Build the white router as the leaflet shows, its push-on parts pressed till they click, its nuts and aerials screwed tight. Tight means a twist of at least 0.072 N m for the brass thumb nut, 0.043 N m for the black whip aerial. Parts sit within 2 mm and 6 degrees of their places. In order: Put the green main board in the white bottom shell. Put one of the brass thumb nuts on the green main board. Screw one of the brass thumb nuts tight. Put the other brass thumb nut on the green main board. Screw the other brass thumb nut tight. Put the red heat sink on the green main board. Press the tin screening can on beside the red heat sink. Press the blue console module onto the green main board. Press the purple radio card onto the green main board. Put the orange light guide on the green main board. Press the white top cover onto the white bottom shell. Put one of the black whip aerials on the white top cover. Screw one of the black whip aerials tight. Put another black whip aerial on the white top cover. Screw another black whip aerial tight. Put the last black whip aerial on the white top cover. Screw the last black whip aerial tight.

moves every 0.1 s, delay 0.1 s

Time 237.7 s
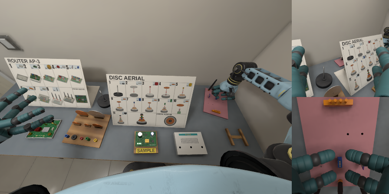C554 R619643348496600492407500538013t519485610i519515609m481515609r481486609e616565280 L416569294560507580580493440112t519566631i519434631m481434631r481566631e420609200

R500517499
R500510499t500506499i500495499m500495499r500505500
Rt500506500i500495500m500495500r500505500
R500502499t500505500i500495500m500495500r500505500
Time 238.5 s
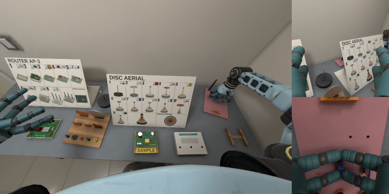C554 R620647348497600493407500538000t519494609i519508610m481509609r481493609e615566281 L416569294560507580580493440112t519566631i519434631m481434631r481566631e421609200

R499500499
hold
R500499499i500498499m500497499r500502499
R500498499
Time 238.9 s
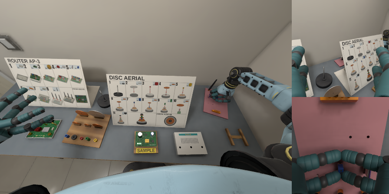C554 R619647348497600493407500538000t519494609i519508608m481508609r481493608e615566281 L416569294560507580580493440112t519566631i519434631m481434631r481566631e420609200

R500497499
R500496499
R500495499r500503499
R499494499m500498498
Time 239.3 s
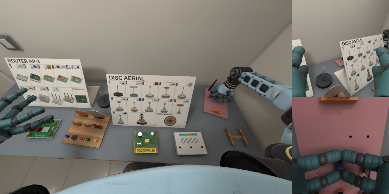C554 R620647348497600492407500537000t519494609i519508609m481508609r481492609e615566280 L416569294560507580580493440112t519566631i519434631m481434631r481566631e420609200

R499491499
R499489499
R500491499
hold
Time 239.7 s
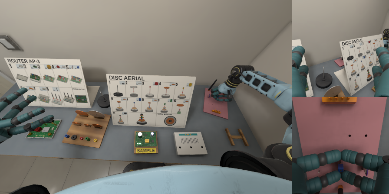C554 R620644348497600493407500538000t519494609i519508609m481508609r481493609e616565280 L416569294560507580580493440112t519566631i519434631m481434631r481566631e420609200

hold
hold
hold
hold
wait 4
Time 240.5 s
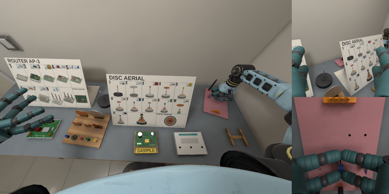C554 R620644348496600492407500538000t519494609i519508609m481508609r481493609e616565280 L416569294560507580580493440112t519566631i519434631m481434631r481566631e420609200

hold
hold
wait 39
R496484498502495500500
R490468498504488500500
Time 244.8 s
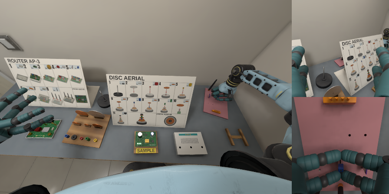C554 R620644348496600492407500537000t519494609i519508609m481508609r481493609e616565279 L416569294560507580580493440112t519566631i519434631m481434631r481566631e420609200

R478448496510476500500
R464436494514465499500
R452430492519453496500
R444428491521444493500
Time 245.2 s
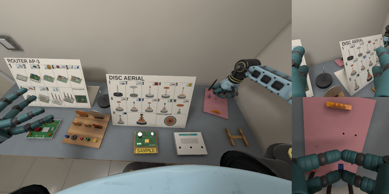C554 R613629348498600502401498513000t519494609i519508609m481508609r481493609e622557270 L416569293560507580580493440112t519566631i519434631m481434631r481566631e420609200

R440429490523438489500
R438430490524435485500
R437430490524435480500
R437431490524436476500
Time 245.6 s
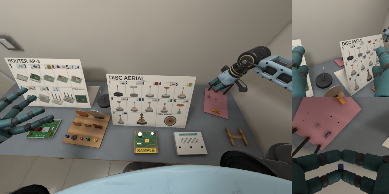C554 R595607346501596527414515452000t519494609i519508609m481508609r481493609e625550261 L416569294560507580580493440112t519566631i519434631m481434631r481566631e420609200

R437431490523441473500
R439434491521447472500
R445440492517457475500
R452448493514467479500
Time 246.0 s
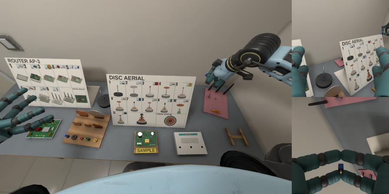C554 R576586344503586551464548420000t519494609i519508609m481508609r481493609e625549262 L416569294560507580580493440112t519566631i519434631m481434631r481566631e420609200

R463459495509477485500
R473470496506485490500
R484482498
hold
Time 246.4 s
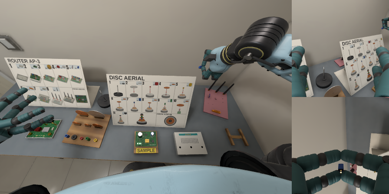C554 R565573343503580560494560420000t519494609i519508609m481508609r481493609e623551269 L416569294560507580580493440112t519566631i519434631m481434631r481566631e420609200

hold
hold
R500499499
hold
hold
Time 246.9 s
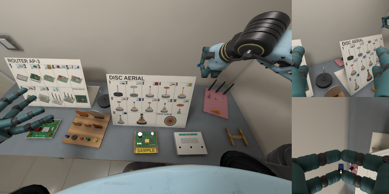C554 R563572343503580560496560420000t519494609i519508609m481508609r481493609e623551270 L416569294560507580580493440112t519566631i519434631m481434631r481566631e420609200

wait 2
B500501501
B500503502
B501504503
B501505504
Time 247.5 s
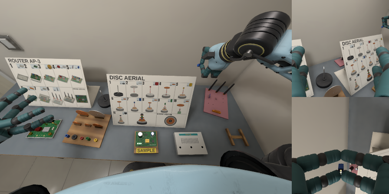C554 R563572343503580560496560420000t519494609i519508609m481509609r481493609e622551270 L416569294560507580580493440112t519566631i519434631m481434631r481566631e420609200

B501506506
B501508507
B501509507
B501509507
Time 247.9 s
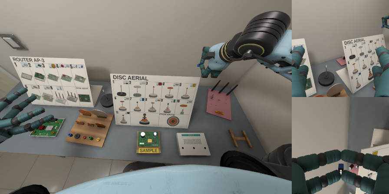C554 R563572343503580560496560420000t519494609i519508609m481509609r481493609e622551270 L416569294560507580580493440112t519566631i519434631m481434631r481566631e420609200

B501510508
B501511509
B501511509
B502510509
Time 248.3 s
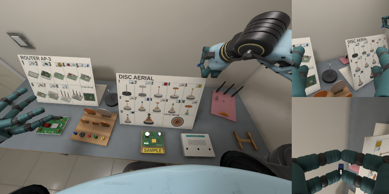C554 R563572343503580560496560420000t519494609i519508609m481509609r481493609e622551270 L416569294560507580580493440112t519566631i519434631m481434631r481566631e420609200

B502511509
Ri500499499 B502511509
B501510508
B501509508
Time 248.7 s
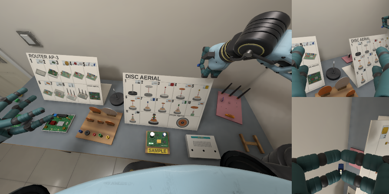C554 R563572343503580560496560420000t519494609i519508609m481509609r481493609e622551270 L416569294560507580580493440112t519566631i519434631m481434631r481566631e420609200

B501509507
Ri500498499 B501508507
B501507506
B501506505
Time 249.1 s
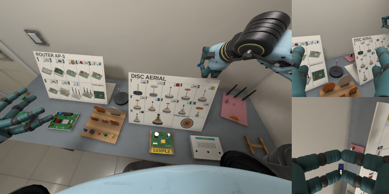C554 R564572343503580560496560420000t519494609i519508609m481509609r481493609e622551270 L416569294560507580580493440112t519566631i519434631m481434631r481566631e420609200

B501505503
B500503502
B500502502
hold
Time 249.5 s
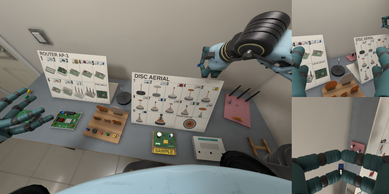C554 R564572343503580560496560420000t519494609i519508609m481509609r481493609e623551270 L416569294560507580580493440112t519566631i519434631m481434631r481566631e421609200

B500501501
B500502501
B501504503
B501505504
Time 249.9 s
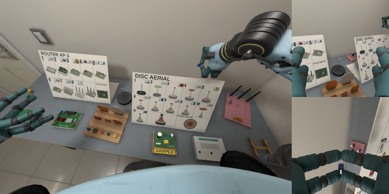C554 R563572343503580560496560420000t519494609i519508609m481509609r481493609e622551270 L416569294560507580580493440112t519566631i519434631m481434631r481566631e420609200

B501506505
B501507506
B501508507
B501509508
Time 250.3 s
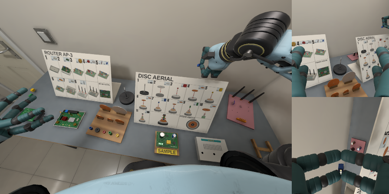C554 R563572343503580560496560420000t519494609i519508609m481509609r481493609e622551270 L416569294560507580580493440112t519566631i519434631m481434631r481566631e420609200

B501510508
B501511508
B501511509
B502511509
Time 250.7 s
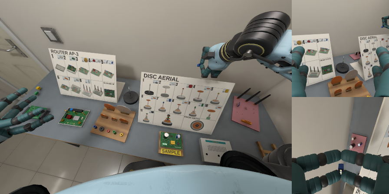C554 R563572343503580560496560420000t519494609i519508609m481509609r481493609e622551270 L416569294560507580580493440112t519566631i519434631m481434631r481566631e420609200

B502511509
B501510509
B501510509
B501510508
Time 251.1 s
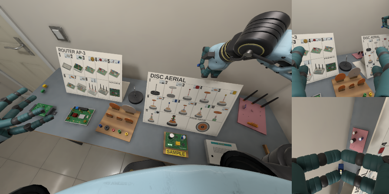C554 R564572343503580560496560420000t519494609i519508609m481509609r481493609e622551270 L416569294560507580580493440112t519566631i519434631m481434631r481566631e420609199

B501509507
B501508507
B501507506
B501506505
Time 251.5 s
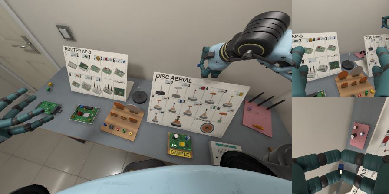C554 R564572343503580560496560420000t519494609i519508609m481509609r481493609e622551270 L416569294560507580580493440112t519566631i519434631m481434631r481566631e420609200

B501505504
B501504503
hold
B500501501
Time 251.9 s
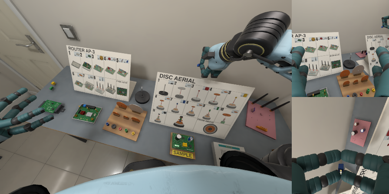C554 R564572343503580560496560420000t519494609i519508609m481509609r481493609e623551270 L416569294560507580580493440112t519566631i519434631m481434631r481566631e421609200

hold
B500502502
B500503503
B501505504
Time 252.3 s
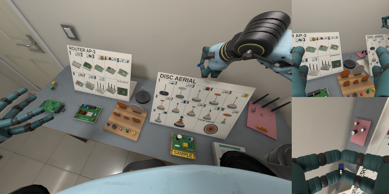C554 R563572343503580560496560420000t519494609i519508609m481509609r481493609e622551270 L416569294560507580580493440112t519566631i519434631m481434631r481566631e420609200

B501506504
B501507505
B501508507
B501509508
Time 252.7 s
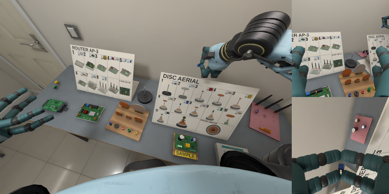C554 R564572343503580560496560420000t519494609i519508609m481509609r481493609e622551270 L416569294560507580580493440112t519566631i519434631m481434631r481566631e420609200

B501509508
B501510508
B501511508
B502511509
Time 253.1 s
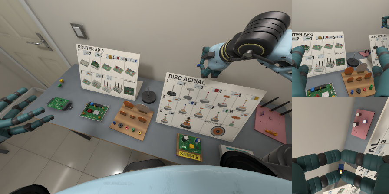C554 R563572343503580560496560420000t519494609i519508609m481509609r481493609e622551270 L416569294560507580580493440112t519566631i519434631m481434631r481566631e420609200

B502511509
B501511509
B501510509
B501510508
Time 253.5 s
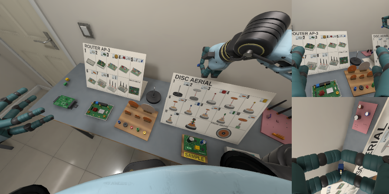C554 R564572343503580560496560420000t519494609i519508609m481509609r481493609e622551270 L416569294560507580580493440112t519566631i519434631m481434631r481566631e420609199

B501509508
B501509507
B502508507
B501507506
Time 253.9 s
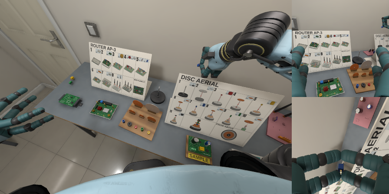C554 R563572343503580560496560420000t519494609i519508609m481509609r481493609e622551270 L416569294560507580580493440112t519566631i519434631m481434631r481566631e420609200

B501506505
B500505504
B501503502
B500502501
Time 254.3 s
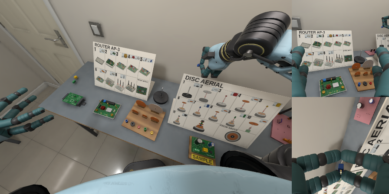C554 R564572343503580560496560420000t519494609i519508609m481509609r481493609e623551270 L416569294560507580580493440112t519566631i519434631m481434631r481566631e420609200

hold
B500501501
B501502502
B501503503
